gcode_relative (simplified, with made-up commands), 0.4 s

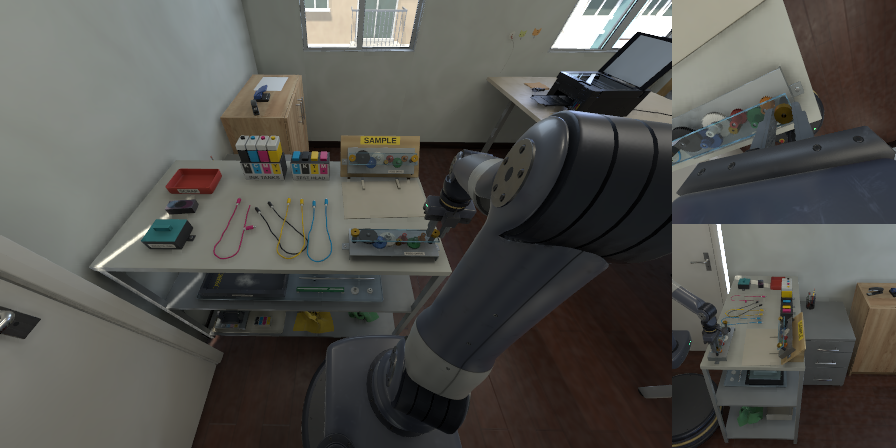R 418 -136 80, 0 0 -100, -14 -99 0, 25. Base. Head 0 50. Camera 18 153 594, 64 0 -77, 0 -100 0

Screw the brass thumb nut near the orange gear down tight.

G91 G1 X-0.4 Y-0.1 Z0.8 A0.0 B0.0 C35.1 S39.6
